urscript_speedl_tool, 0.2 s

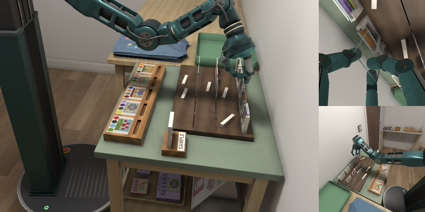R 290 492 917, 28 96 7, -35 3 93, 20, tips 0 -27 152, 0 0 146, -24 14 153. Base. Camera 649, 2 56 83, 100 -3 0

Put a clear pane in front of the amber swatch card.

speedl(in_tool([-0.011, -0.009, 0.009, -0.03, -0.06, 0.01]), a=5)
rq_move(217)
set_thumb([0.000, 0.000, 0.000])
set_index([0.000, 0.000, 0.000])
set_middle([0.000, 0.000, 0.000])
set_base([0.000, 0.000, 0.00])
